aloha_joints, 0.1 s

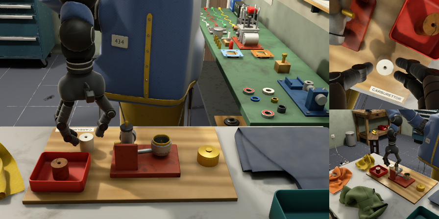R joints 135 17 -122 122 -53 28 -113, 594 4 65, 0 0 -100, 58 -82 0, 44, tips 0 -34 176, 15 32 178, -15 32 178. Torso joints 463. Camera 1281 349 563, -85 -17 -49, -22 98 3
[2.362, 0.294, -2.133, 2.135, -0.926, 0.483, -1.975, 0.29, 0.000, -0.034, 0.176, 0.015, 0.032, 0.178, -0.015, 0.032, 0.178, 0.463]

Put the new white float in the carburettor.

[2.353, 0.293, -2.135, 2.139, -0.924, 0.470, -1.972, 0.23, 0.000, -0.031, 0.176, 0.015, 0.029, 0.178, -0.015, 0.030, 0.178, 0.463]
